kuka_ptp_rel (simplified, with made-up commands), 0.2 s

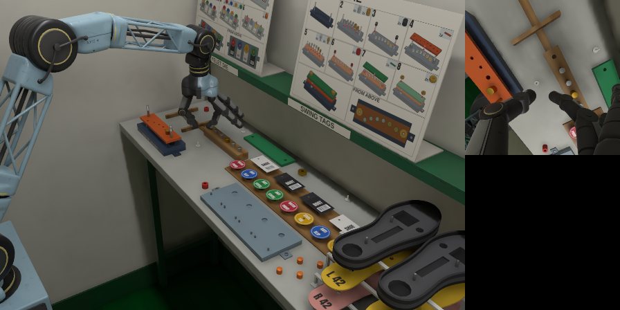R joints -18 30 -9 78 8 70 44, 789 174 90, 4 6 -100, 81 -59 0, 24, tips 0 -25 176, 30 125 157, 0 22 178, -30 123 159. Torso joints 258. Base. Camera 68 -1015 783, 50 70 -51, 81 -58 -1

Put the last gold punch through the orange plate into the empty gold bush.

PTP_REL {A1 2.18, A2 4.12, A3 -0.74, A4 -5.57, A5 -0.57, A6 3.11, A7 -1.16}
GRIP(23.3)
